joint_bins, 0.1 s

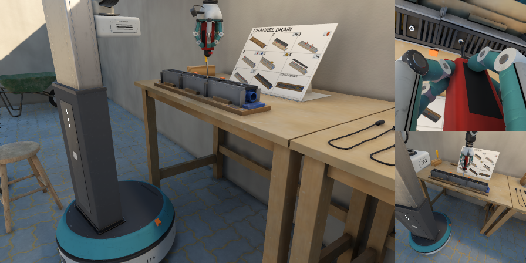R joints 57 21 118 4 43 -102, 318 -374 1075, 3 6 -100, 74 67 6, 40, tips 0 -21 144, 27 -9 145, 23 25 148, -12 26 145, -14 -13 141. Torso joints 823. Base. Camera -493 -1157 1100, 65 68 -34, 72 -69 -1

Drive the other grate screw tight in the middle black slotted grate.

128 129 128 128 127 128 40 128 128 128 128 128 128 128 128 128 128 128 128 128 128 128 128 128 128 128
